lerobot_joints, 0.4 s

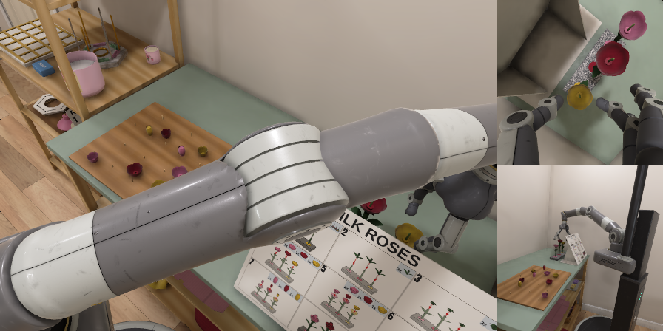R joints 18 59 24 45 -49 108 -97, 744 -85 192, -17 12 -98, 51 86 2, 58, tips 0 -42 176, 30 97 175, 0 39 178, -30 97 175. Torso joints 766. Camera 268 -271 764, 31 60 -74, 91 -42 3
{"j1.pos": 18.3, "j2.pos": 59.1, "j3.pos": 23.8, "j4.pos": 44.6, "j5.pos": -48.7, "j6.pos": 108.5, "j7.pos": -96.5, "grip.pos": 38, "thumb_x.pos": 0.0, "thumb_y.pos": -42.1, "thumb_z.pos": 176.0, "index_x.pos": 30.3, "index_y.pos": 96.7, "index_z.pos": 175.2, "middle_x.pos": 0.0, "middle_y.pos": 39.5, "middle_z.pos": 178.0, "ring_x.pos": -30.3, "ring_y.pos": 97.4, "ring_z.pos": 175.2, "t1.pos": 766.3}

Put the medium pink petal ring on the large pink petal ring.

{"j1.pos": 14.1, "j2.pos": 56.2, "j3.pos": 22.8, "j4.pos": 41.6, "j5.pos": -50.2, "j6.pos": 115.8, "j7.pos": -97.9, "grip.pos": 45, "thumb_x.pos": 0.0, "thumb_y.pos": -47.2, "thumb_z.pos": 176.0, "index_x.pos": 30.3, "index_y.pos": 123.4, "index_z.pos": 157.9, "middle_x.pos": 0.0, "middle_y.pos": 45.4, "middle_z.pos": 178.0, "ring_x.pos": -30.3, "ring_y.pos": 123.7, "ring_z.pos": 157.6, "t1.pos": 766.2}
